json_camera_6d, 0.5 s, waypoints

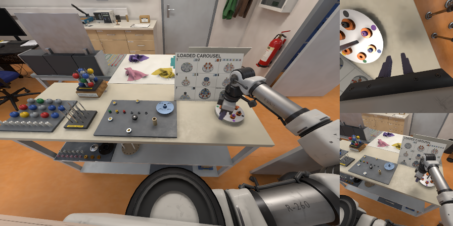R 272 12 595, 1 66 76, -39 70 -60, 26. Base. Camera 545, 0 -66 -75
{"arm": {"position": [0.272, 0.012, 0.595], "rotation": [0.922, 0.289, -0.259, -0.388, 0.698, -0.602], "gripper": 0.026}, "base": [0.000, 0.000, 0.000]}

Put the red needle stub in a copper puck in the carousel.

{"arm": {"position": [0.069, -0.004, 0.609], "rotation": [0.922, 0.292, -0.255, -0.388, 0.694, -0.607], "gripper": 0.026}, "base": [0.000, 0.000, 0.000]}
